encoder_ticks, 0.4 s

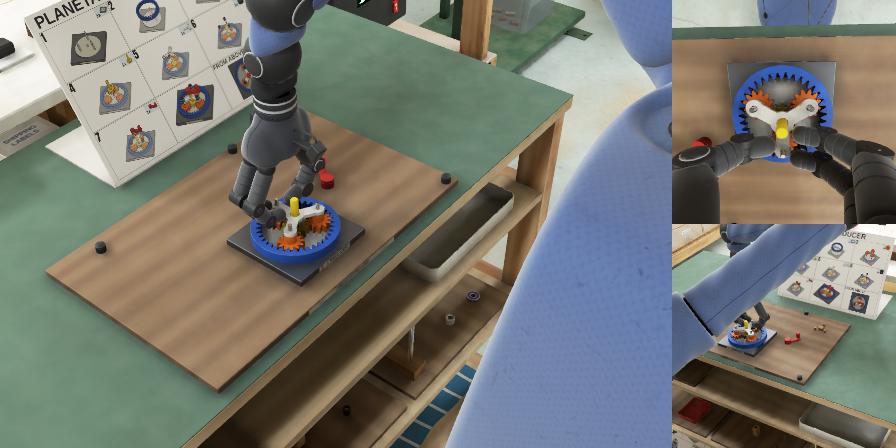R joints 116 23 -115 119 -66 13 92, 635 -29 62, 1 1 -100, -4 100 0, 17, tips 0 -21 159, 15 19 160, -15 18 161. Torso joints 616. Camera -186 630 927, 55 -52 -65, -69 -72 -2
3369,2308,735,3406,1302,2197,3094,17,0,-21,159,15,19,160,-15,18,161,616

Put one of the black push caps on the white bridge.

3374,2310,736,3399,1299,2205,3086,20,0,-23,159,15,20,160,-15,20,161,616
